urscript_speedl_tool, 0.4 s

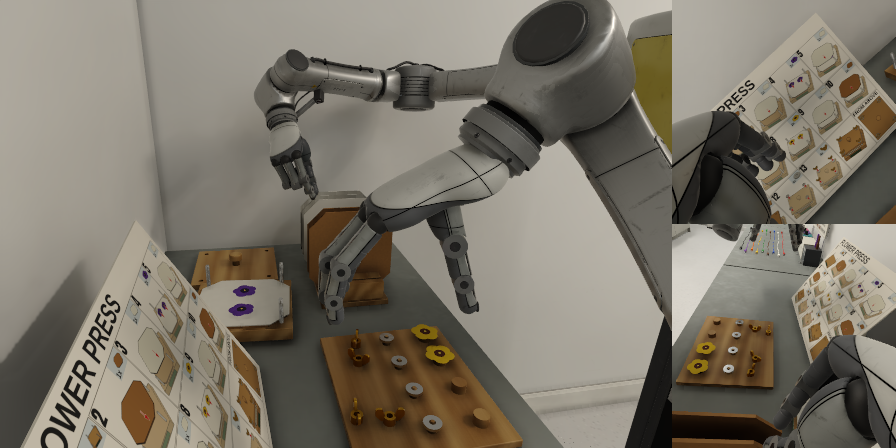R -45 229 851, 41 91 0, -14 6 -99, 1, tips 16 38 134, 17 62 135, 7 47 78, -11 44 70. L 64 196 357, 0 100 0, 100 0 5, 104, tips 9 10 133, 25 -112 135, 6 -113 135, -11 -113 131. Base. Camera 454, 1 33 94, 100 -2 0

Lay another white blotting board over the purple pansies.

speedl(in_tool([0.087, -0.139, 0.029, 0.17, 0.27, -0.54]), a=5) # right
rq_move(248) # right
set_thumb([0.001, -0.005, 0.002]) # right
set_index([0.000, 0.006, 0.003]) # right
set_middle([0.002, 0.000, 0.003]) # right
set_ring([0.000, 0.000, 0.008]) # right
speedl(in_tool([0.000, 0.000, 0.000, 0.00, 0.00, 0.00]), a=5) # left
rq_move(0) # left
set_thumb([0.000, 0.000, 0.000]) # left
set_index([0.000, 0.000, 0.000]) # left
set_middle([0.000, 0.000, 0.000]) # left
set_ring([0.000, 0.000, 0.000]) # left
set_base([0.000, 0.000, 0.000])
